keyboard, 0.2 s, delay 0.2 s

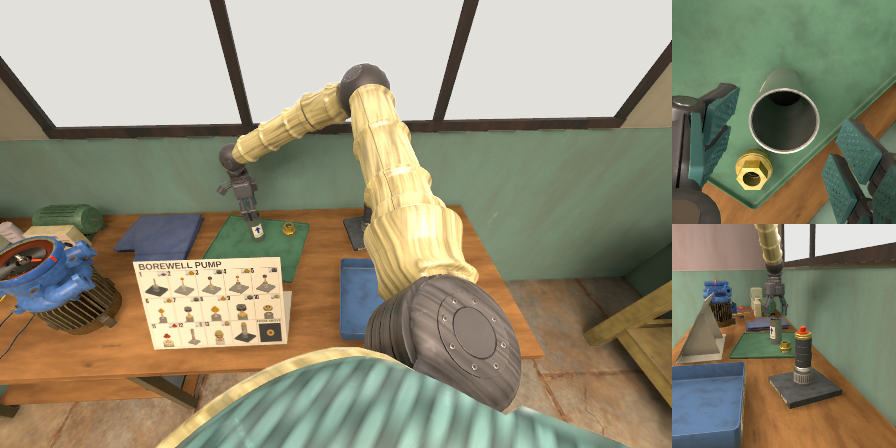R -332 686 751, 1 100 0, -27 1 96, 75. Base. Head -55 45. Camera 848, 0 71 70, 100 0 0

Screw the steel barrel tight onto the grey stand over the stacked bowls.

> a1 f11 s1 j1 x3
